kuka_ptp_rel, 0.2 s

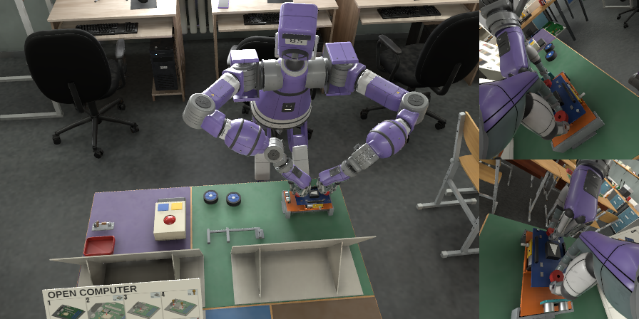R joints 129 39 -119 116 75 -32 24, 452 -22 80, 0 -1 -100, 47 88 -1, 7, tips 15 32 124, 16 63 125, 7 44 64, -10 42 56. L joints 111 48 -97 104 112 -54 -49, 452 83 81, 0 0 -100, 8 100 0, 7, tips 16 -32 124, 16 -63 125, 6 -45 63, -10 -42 56. Torso joints 433. Base. Camera 1549 -325 1363, -71 5 -70, 8 100 -1

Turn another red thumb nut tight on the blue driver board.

R: PTP_REL {A1 -3.48, A2 -0.43, A3 4.40, A4 4.71, A5 -16.34, A6 -13.05, A7 27.98}
R: GRIP(0.0)
L: PTP_REL {A1 -0.87, A2 -4.92, A3 1.73, A4 -7.64, A5 6.30, A6 -10.89, A7 -18.03}
L: GRIP(0.0)
